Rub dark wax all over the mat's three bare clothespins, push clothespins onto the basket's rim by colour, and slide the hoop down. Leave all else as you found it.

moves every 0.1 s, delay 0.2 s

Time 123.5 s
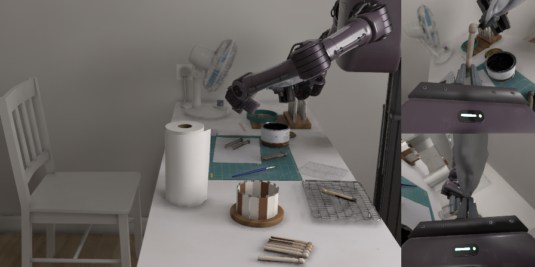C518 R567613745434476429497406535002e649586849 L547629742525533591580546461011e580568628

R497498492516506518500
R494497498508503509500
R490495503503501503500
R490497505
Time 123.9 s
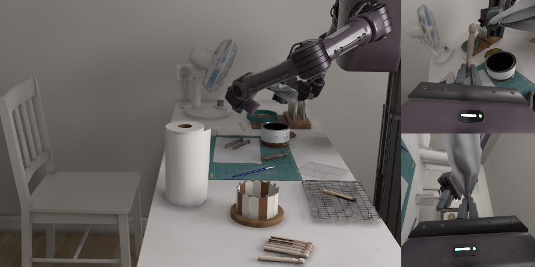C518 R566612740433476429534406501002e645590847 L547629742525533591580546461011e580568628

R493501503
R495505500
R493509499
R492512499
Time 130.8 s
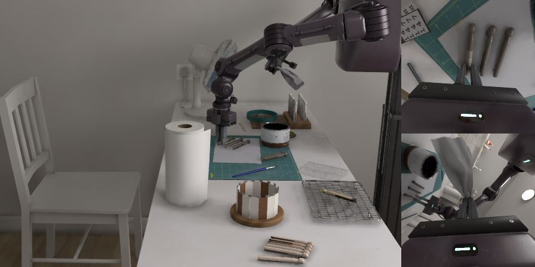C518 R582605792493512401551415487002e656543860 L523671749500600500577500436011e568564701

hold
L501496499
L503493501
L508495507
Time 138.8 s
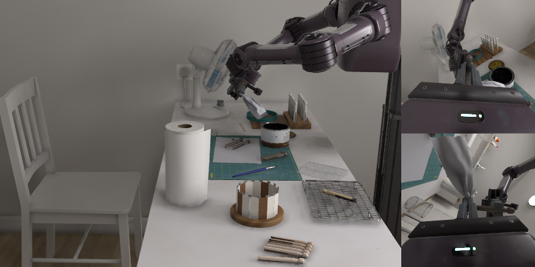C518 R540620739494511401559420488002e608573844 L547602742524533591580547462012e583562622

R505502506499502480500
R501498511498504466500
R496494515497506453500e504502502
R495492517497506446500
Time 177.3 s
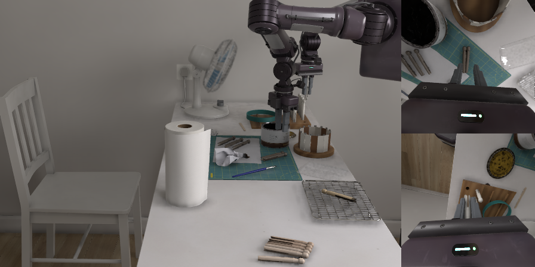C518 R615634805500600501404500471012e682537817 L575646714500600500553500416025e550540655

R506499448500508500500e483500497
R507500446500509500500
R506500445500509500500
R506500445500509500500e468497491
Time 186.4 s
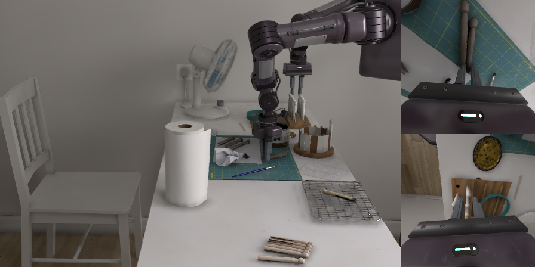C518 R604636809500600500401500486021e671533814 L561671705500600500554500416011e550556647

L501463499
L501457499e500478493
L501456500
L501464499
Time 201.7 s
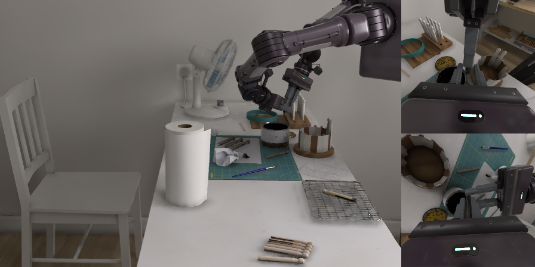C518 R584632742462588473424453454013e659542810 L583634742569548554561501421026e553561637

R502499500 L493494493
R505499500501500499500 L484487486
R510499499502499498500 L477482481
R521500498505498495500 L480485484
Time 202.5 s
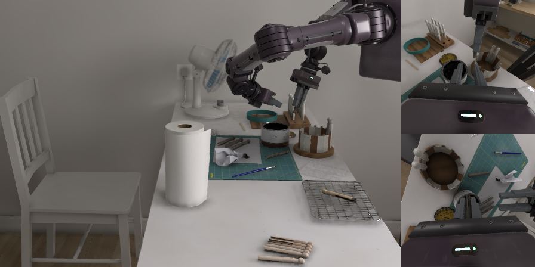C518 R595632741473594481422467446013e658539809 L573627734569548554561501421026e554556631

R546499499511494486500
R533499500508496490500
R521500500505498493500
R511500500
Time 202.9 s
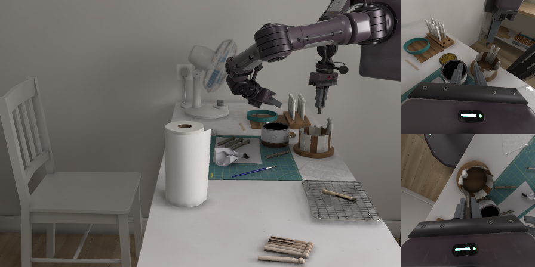C518 R614632741493600496423492437013e649532803 L573627733569548554561501421026e554556631

hold
R502499500500499500500
R501499500
hold
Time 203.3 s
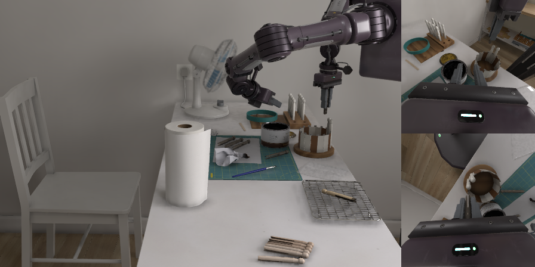C518 R620632741500600500424500435013e647531801 L573627733569548554561501421026e554556631

hold
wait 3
R502499502 L501499501
hold
L502499501
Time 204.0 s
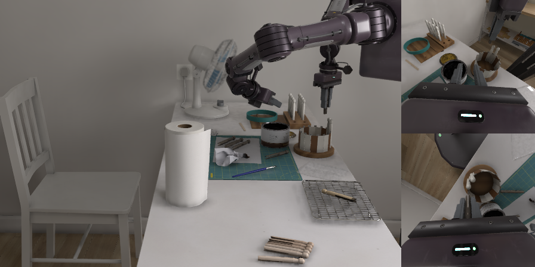C518 R620632741500600500424500435013e647531801 L573627733569548554561501421026e554556631

hold
hold
R502505499500499501500
R503512499
R502520500501499501500
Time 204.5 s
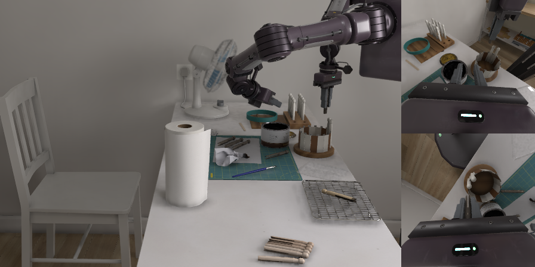C518 R620632741500600500424500435013e647531801 L573627734569548554561501421026e554556631

R501526500
R501525500
R501520500
R502514500
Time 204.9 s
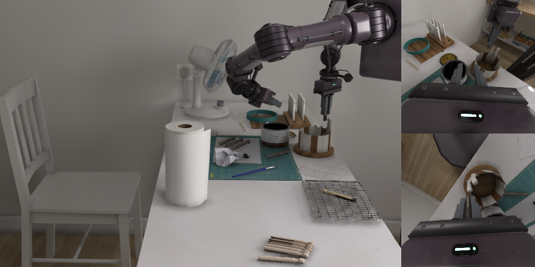C518 R620640741499600501425500433013e645536800 L573627734569548554561501421026e554556631

R503511500
R502515501e497506498
R502521501
R502520501
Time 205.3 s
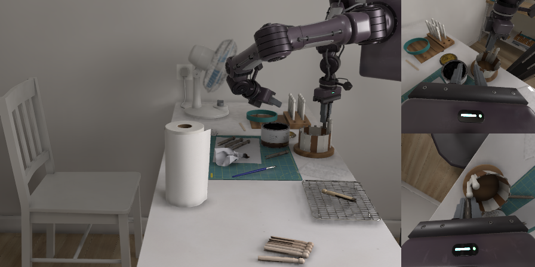C518 R620646741498600501425499433013e643540800 L573627734569548554561501421026e554556631

R502517501
R502512501
hold
hold
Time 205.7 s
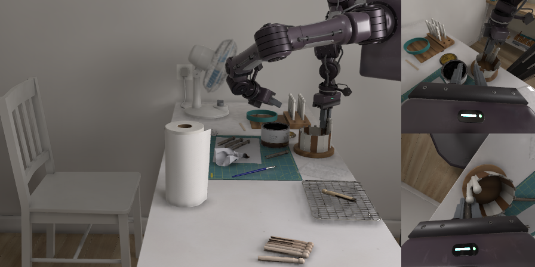C518 R620652741498600501425500433013e642543799 L573627734569548554561501421026e554556631

hold
R503509501
R503513501
R503517501
R502520501
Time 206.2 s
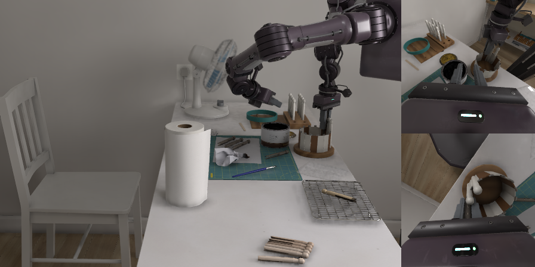C518 R620653741498600501425499433013e642544799 L573627734569548554561501421026e554556631

R502522501
R503521501
R503519501
R503516501
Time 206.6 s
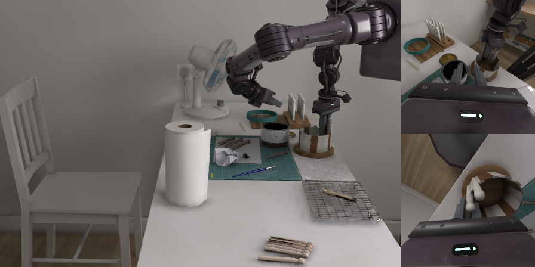C518 R620658741498600501425499433013e641548798 L573627734569548554561501421026e554556631

R503512501
hold
R502510501
hold
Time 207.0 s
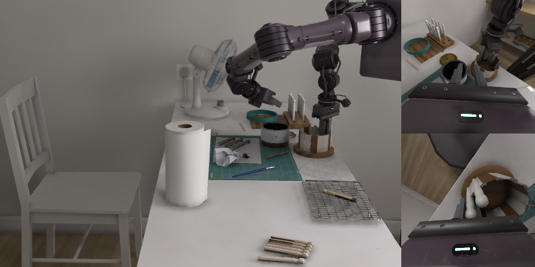C518 R620662741498600501425499433013e641550798 L573627734569548554561501421026e554556631

hold
R502505501
R501501500500500500510
R501500500500500500508
hold
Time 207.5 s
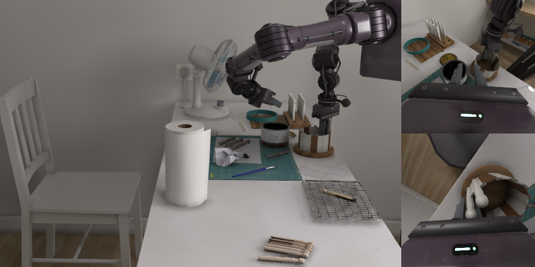C518 R620662741499600501425499433013e641550798 L573627734569548554561501421026e554556631

hold
hold
hold
R501499500
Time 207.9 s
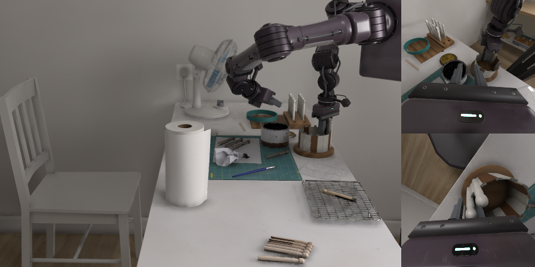C518 R620662741499600501425499433023e641550798 L573627734569548554561501421026e554556631

R501492500
R501482500
R501468500
R502457500e506469504
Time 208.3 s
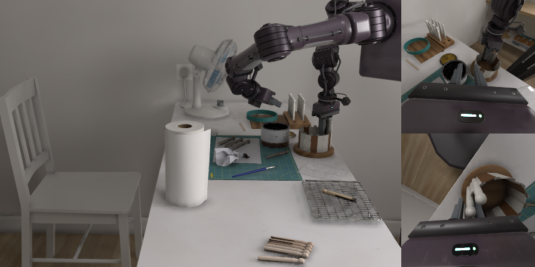C518 R620659741499600500425499433021e641549798 L573627734569548554561501421026e554556631

R502456502
R501462504
R501476513500499500500
R500489524500497500500
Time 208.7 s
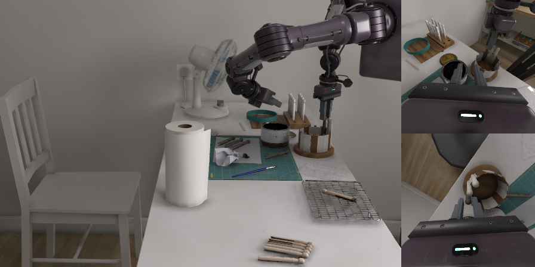C518 R620641741498600501426499433021e644538800 L573627734569548554561501421026e554556631

R499496536500496500500
R498499546500495500500
R498500551500495499500
R498499553500495500500
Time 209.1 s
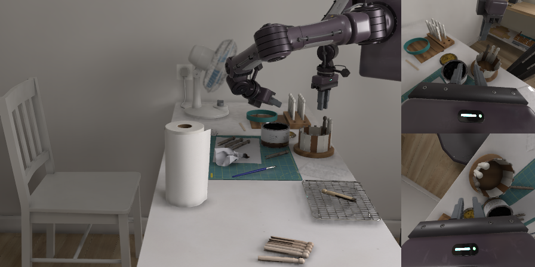C518 R619637754498600501429499430021e654532806 L573627734569548554561501421026e554556631

R497499553500494500500e531494511
R497499554500494500500e526493507
R497499554501495500500e522499506
R497500553501495500500e520509507
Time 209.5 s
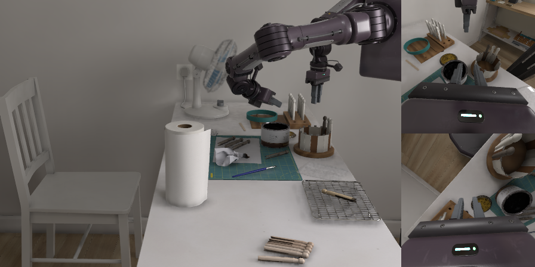C518 R618636777499600500435499424021e670530813 L573627734569548554561501421026e554556631

R498500553500494500500e516508505
R498499552500494499500e510505503
R497499547501495500500e507509503
R498499539501496500500e502509502
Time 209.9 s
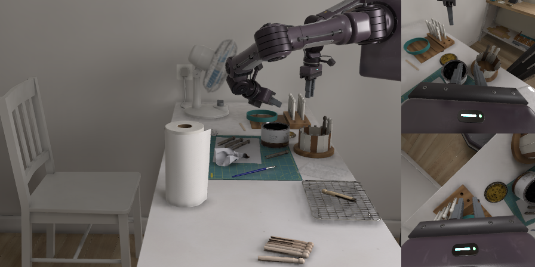C518 R616636798499600500441499420021e680531816 L573627734569548554561501421026e554556631

R499499527500497500500
R500499515500498500500
R501499507
hold
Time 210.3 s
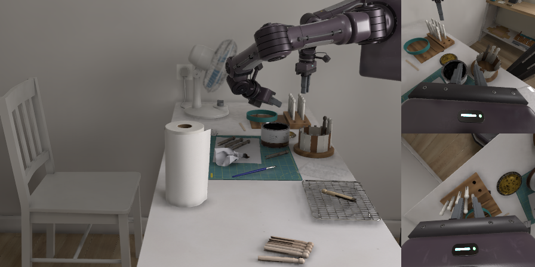C518 R615636817500600499446499416021e682534817 L573627734569548554561501421026e554556631

hold
hold
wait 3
R500500498
L500500499
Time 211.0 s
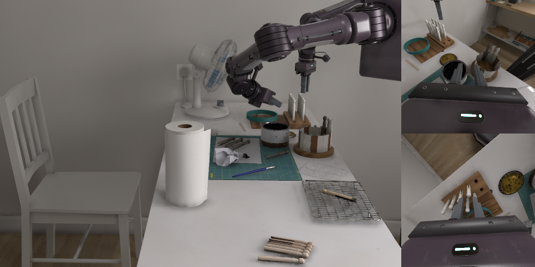C518 R615636818500600500446500416021e682534817 L573627734569548554561501421026e554556631

hold
L501499499
hold
R501500499 L501500499499500500500
R501506499500499500500 L502502498498500503500
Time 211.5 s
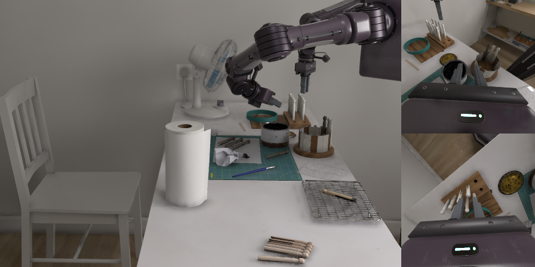C518 R615636818500600500446500416021e682534817 L573627734569548554561501421026e554556631

R500514499500497500500 L503505496495500507500
R500522500 L504511493491501513500
R501529500 L506516490487501518500
R501536499500499500500 L507519487483501523500e497485510
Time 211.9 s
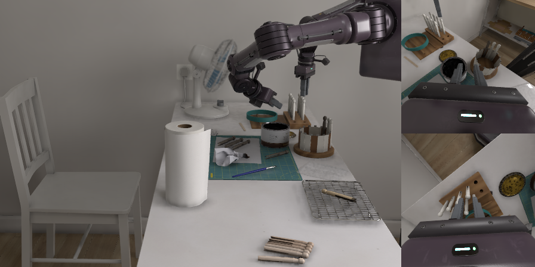C518 R615640818500600500448500414021e681535817 L573628733567554552561500421026e554555631

R501540500 L507520485481501527500e494483518
R501537500 L506520484480501528500
R501530499e493524498 L505519484480501527500
R500520500 L504517485481502525500
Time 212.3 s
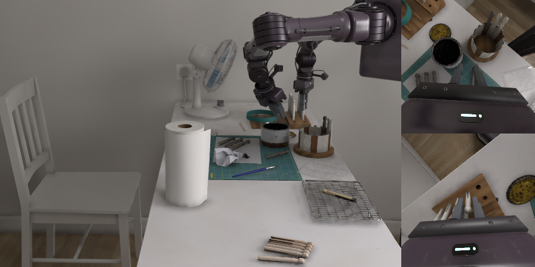C518 R615657818501600500450500414021e676543816 L576638727540587531559502419026e552549634

R501511500501500501479 L504514486483502522500
R501504499 L503509490488501516500
R502502499500500500500 L502505494493500510500
L501503496497500505500
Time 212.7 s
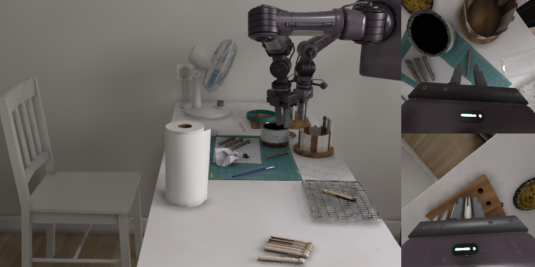C518 R614665818500600500450500414021e674550816 L577645721509599507557500418026e549545652

hold
hold
hold
hold
hold
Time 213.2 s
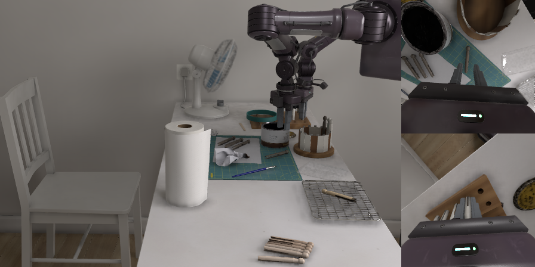C518 R614665818500600500450500414012e674550816 L578646720500600501557501418026e550545659

hold
R502500499
R502493499
R502482499
R501467499
R501456498
R501451498
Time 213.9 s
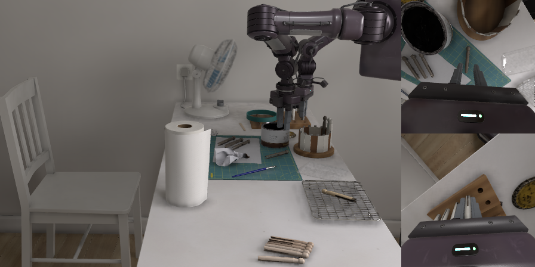C518 R615661818500600500450500414012e676548816 L578646720500600500557500418026e550545659

R501451498
R500458492e506479499
R501469485
R501482473500499499500
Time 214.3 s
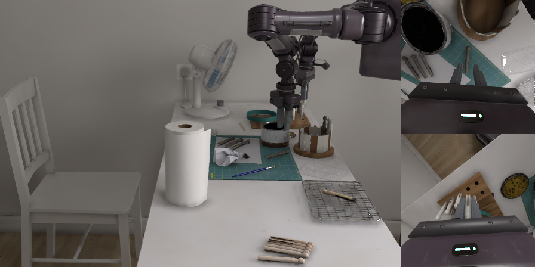C518 R615641818499600500450500414012e682539817 L578646720500600501557501418026e550545659

R501492461
R501497452500498500500
R501499447
R501500445500498500500
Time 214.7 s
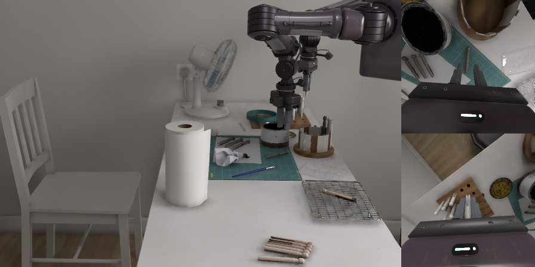C518 R615632806500600500450500413012e683535817 L578646720500600500557501418026e550546659

R501500445500498500500e476499495
R501499446500498500500e471499492
R501499446499498500500e469501490
R501500445499498500500e466502488
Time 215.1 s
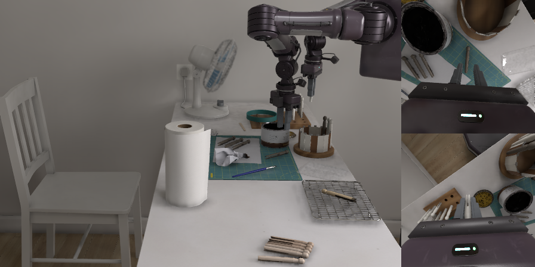C518 R615632783500600501453500412012e675535815 L578646720500600501557501418026e550546659

R502500446500498500500
R502499451500498500500
R501500457e468497481
R500500470e476491483
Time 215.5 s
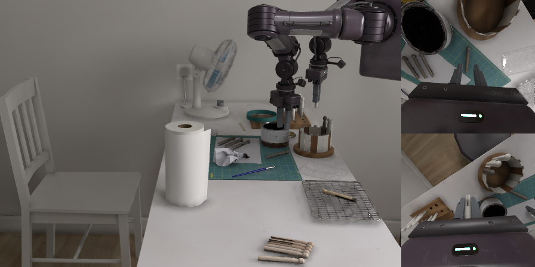C518 R615632759500600501456500410012e660535810 L578646720500600501557501418026e550545659

R501499482500499500500e486492489
R502499491e494496495
hold
hold
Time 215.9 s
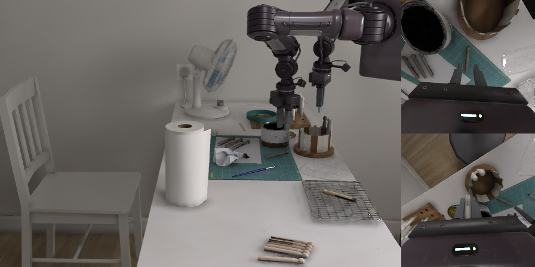C518 R615632745500600501457501410012e648533803 L578646719500600501557501418026e550546659

hold
hold
hold
hold
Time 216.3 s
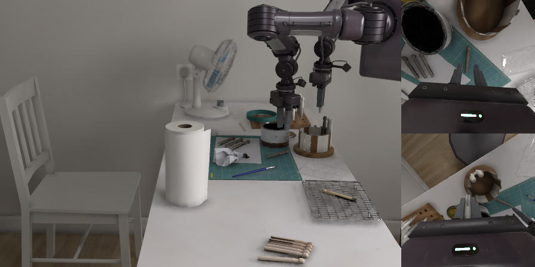C518 R615632744500600500457500410012e648532802 L578646720500600501557501418026e550546659

hold
hold
R501499501
hold
R501500500
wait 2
R500504500
R499511501
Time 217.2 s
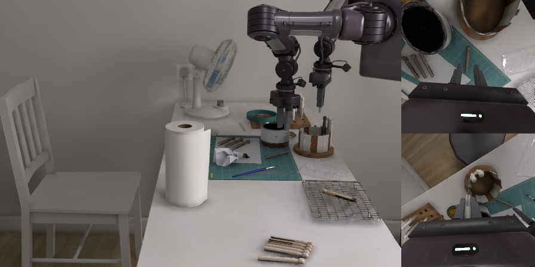C518 R615632744500600500457500410012e648533802 L578646720500600501557501418026e550546659

R500520501
R500526500
R501525499500500501500
R501519499
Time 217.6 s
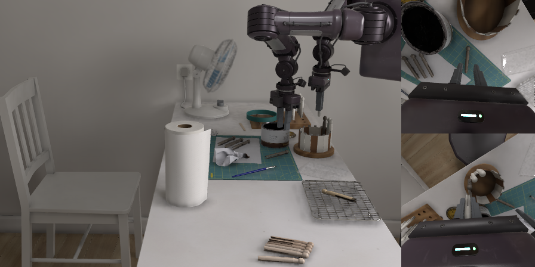C518 R615637745500600500457501410012e647536802 L578646719500600501557501418026e550546659

R502515500
R502512500500500500500
R502513500
R502519501
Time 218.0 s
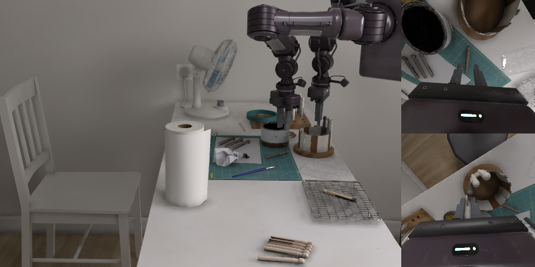C518 R615647745500600500457500410012e645542801 L578646720500600501557501418026e550546659

R502519501
R502516501
R502511501
hold
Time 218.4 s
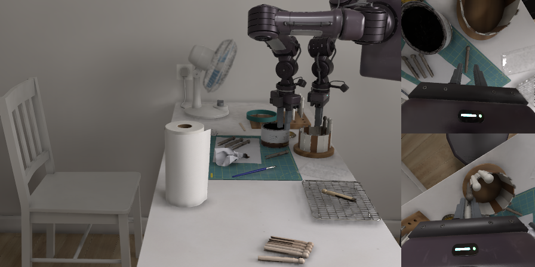C518 R615651744499600500457500410012e645545801 L578646719500600501557501418026e550546659

hold
hold
R502508501
R502511500
R502515500
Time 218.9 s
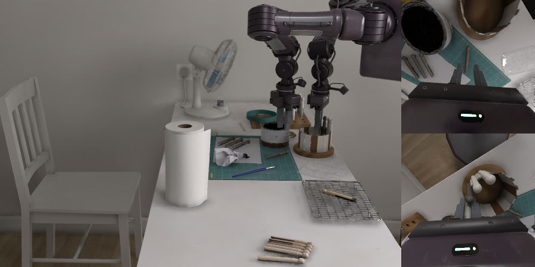C518 R615653745499600500457500410012e644546801 L578646719500600501557501418026e550546659

R502519500
R502520501
R502519500
R502517500
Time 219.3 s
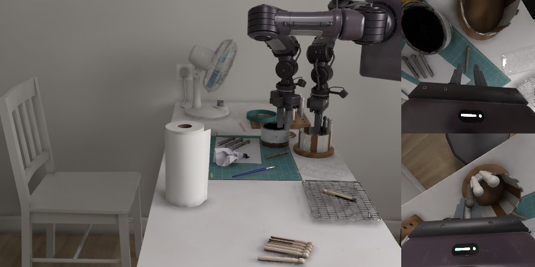C518 R615656744500600500457500409012e643549800 L578646719500600501557501418026e550546659

R503514500
hold
hold
R502504500e498501498
